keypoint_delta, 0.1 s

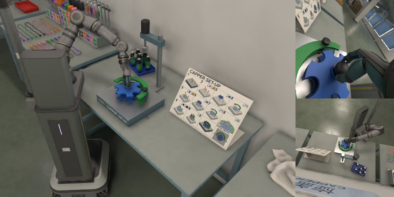R -111 908 1263, 1 100 0, 18 0 -98, 39, tips 11 13 104, 21 64 105, 5 66 106. Base. Camera 1082, 1 63 77, 100 -1 0

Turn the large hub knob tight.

R498501500499499505499499495t500498500i500500500m500500500 B500500500
